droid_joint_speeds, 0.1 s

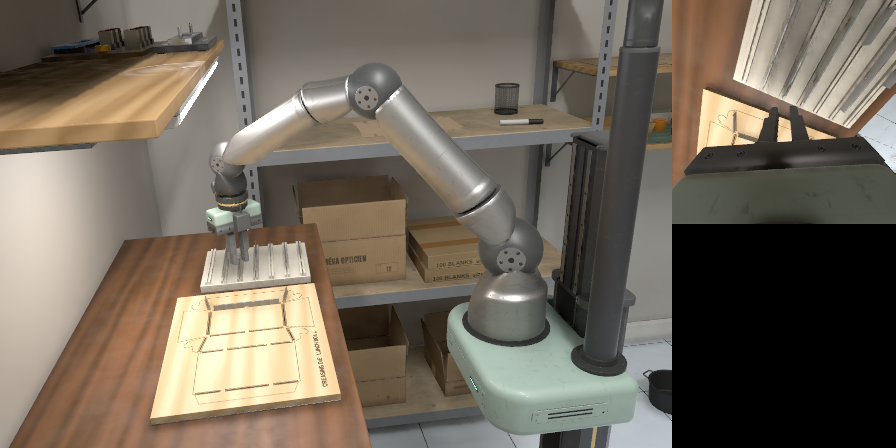R joints 20 35 -9 85 6 60 30, 556 -257 979, 0 0 -100, -87 -50 1, 16. Torso joints 510. Base. Camera 456 963 1515, -9 -93 -36, -99 12 -5

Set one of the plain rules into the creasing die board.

[0.06, 0.15, -0.22, -0.24, 0.23, 0.06, 0.72, 0.86, 0.000, 0.000, 0.000, 0.00]
